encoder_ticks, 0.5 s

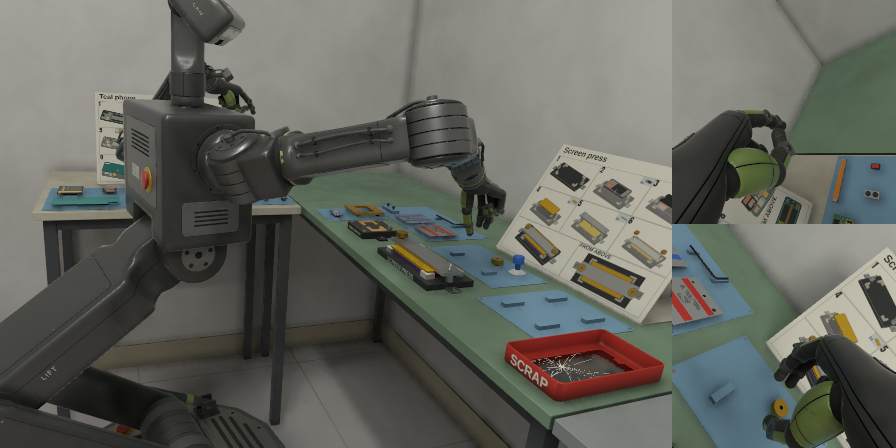R joints 119 53 -124 99 72 -40 46, 588 -257 88, 17 1 -99, 97 20 16, 37, tips 15 21 124, 23 73 125, 6 73 125, -10 40 66, -21 39 60. L joints 1 69 56 134 62 -108 35, 327 468 231, 31 15 -94, -85 -39 -34, 0, tips 33 -78 94, 29 -110 121, 5 -40 64, -10 -37 59, -22 -38 55. Torso joints 233. Base. Camera -331 -1019 403, 55 78 -28, 83 -55 8
3406,2649,632,3178,2870,1593,2570,37,15,21,124,23,73,125,6,73,125,-10,40,66,-21,39,60,2064,2835,2688,3576,2756,815,2451,0,33,-78,94,29,-110,121,5,-40,64,-10,-37,59,-22,-38,55,233,0,0,2048

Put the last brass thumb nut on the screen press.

3228,2591,812,2846,3288,1493,1888,37,15,21,124,24,73,125,7,73,125,-10,40,66,-21,39,59,2065,2836,2688,3575,2756,815,2452,0,33,-78,95,29,-110,121,5,-40,64,-10,-37,58,-22,-38,55,232,0,0,2048
